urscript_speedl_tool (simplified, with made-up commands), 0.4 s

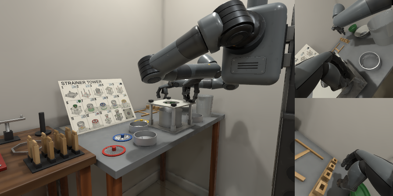R 114 206 1359, -16 97 18, -69 -24 68, 38, tips 16 20 123, 26 74 125, 6 74 125, -13 40 66. L 247 153 952, -3 100 -4, 54 -2 -84, 25, tips 17 -26 124, 25 -68 125, 6 -66 125, -13 -40 67. Base. Camera 312, 0 15 99, 100 0 0

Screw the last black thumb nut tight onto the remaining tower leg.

right: speedl(in_tool([0.000, 0.000, 0.000, 0.00, 0.00, 0.00]), a=5)
right: rq_move(156)
right: set_thumb([0.000, 0.000, 0.000])
right: set_index([0.000, 0.000, 0.000])
right: set_middle([0.000, 0.000, 0.000])
right: set_ring([0.000, 0.000, 0.000])
left: speedl(in_tool([0.000, -0.003, 0.007, 0.02, 0.01, 1.56]), a=5)
left: rq_move(238)
left: set_thumb([0.004, -0.035, -0.013])
left: set_index([-0.002, 0.012, -0.004])
left: set_middle([0.000, 0.012, -0.008])
left: set_ring([0.000, -0.001, -0.005])
set_base([0.000, 0.000, 0.000])
